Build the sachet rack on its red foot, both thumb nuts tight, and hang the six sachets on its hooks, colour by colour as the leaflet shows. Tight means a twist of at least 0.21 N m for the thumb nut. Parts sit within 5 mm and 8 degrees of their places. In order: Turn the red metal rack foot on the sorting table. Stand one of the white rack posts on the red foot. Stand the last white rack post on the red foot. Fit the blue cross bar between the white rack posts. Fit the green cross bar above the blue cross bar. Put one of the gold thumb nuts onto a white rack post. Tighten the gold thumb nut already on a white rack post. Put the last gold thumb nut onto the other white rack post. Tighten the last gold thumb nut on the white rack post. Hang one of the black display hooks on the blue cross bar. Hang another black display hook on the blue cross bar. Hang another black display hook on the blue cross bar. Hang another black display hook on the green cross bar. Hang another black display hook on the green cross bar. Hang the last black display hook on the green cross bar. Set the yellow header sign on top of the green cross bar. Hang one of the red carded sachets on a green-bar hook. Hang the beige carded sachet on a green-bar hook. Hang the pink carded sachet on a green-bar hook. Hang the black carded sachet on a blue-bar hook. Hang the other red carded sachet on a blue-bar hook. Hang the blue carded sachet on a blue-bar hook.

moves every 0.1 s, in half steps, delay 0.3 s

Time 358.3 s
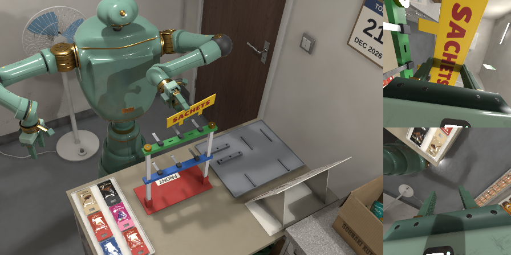C544 R368798510501600500483500401055e315755560 L508760530556519419501403478066e540727601

L503524501
hold
hold
hold
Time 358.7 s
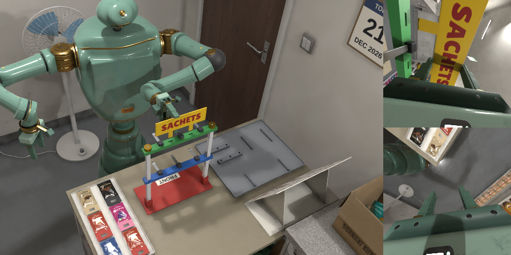C544 R368799509501600500483500401055e315755560 L501767524550501413501400500066e536738592

L500502500
L502506499503498501500
L501508497504498503500
L501510497505498502500
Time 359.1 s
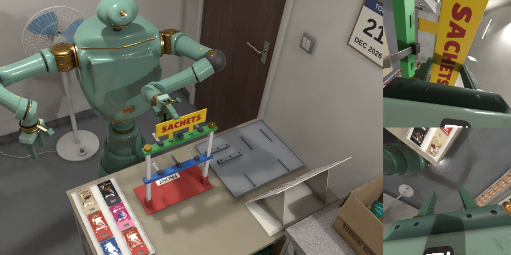C544 R368798510501600500483500401055e315755560 L501768524550501413501400500066e536738592

L501512497
L502510499503500501500
L501510502
L501510502e496502497
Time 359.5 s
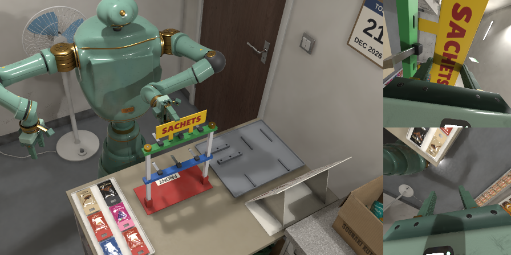C544 R368799510501600500483500401055e315755560 L501770524551503414502400497066e536739591

L500510500e496500497
L500508500
L498510501
L501508502
